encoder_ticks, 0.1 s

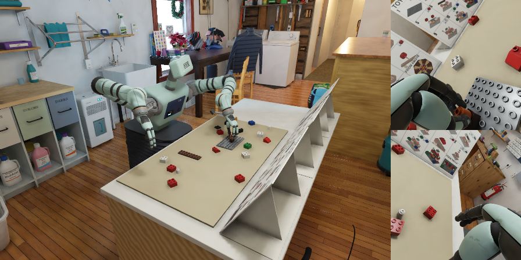R joints 69 141 -51 112 123 -63 54, 447 -533 970, 0 0 -100, 86 -51 0, 81, tips 13 -10 103, 20 89 104, 6 90 105. L joints 126 33 -90 84 95 -69 84, 625 -87 856, 0 -2 -100, -93 38 0, 7, tips 13 -28 104, 19 -48 105, 4 -48 104. Torso joints 81. Base. Camera 1164 -1216 1459, -52 75 -41, 83 56 -2
2832,3657,1473,3317,3448,1336,2666,81,13,-10,103,20,89,104,6,90,105,3484,2426,1021,2998,3126,1262,2998,7,13,-28,104,19,-48,105,4,-48,104,81,0,0,2048

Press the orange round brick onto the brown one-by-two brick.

2832,3656,1474,3317,3449,1335,2667,81,13,-10,103,20,89,104,5,90,105,3482,2429,1019,3003,3122,1263,3000,0,15,-44,98,18,-39,101,5,-40,102,81,0,0,2048
